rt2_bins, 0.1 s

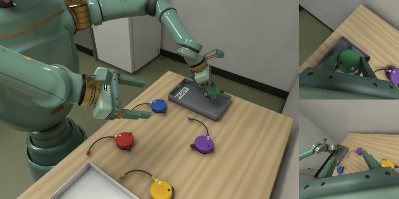R 562 34 282, 50 75 -44, 68 -65 -33, 80. L 619 418 86, 49 25 -84, 44 -90 -1, 64. Camera 817 -285 638, -44 61 -66, 81 59 0

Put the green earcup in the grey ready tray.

0 128 128 128 128 128 128 71 128 128 127 128 128 127 130
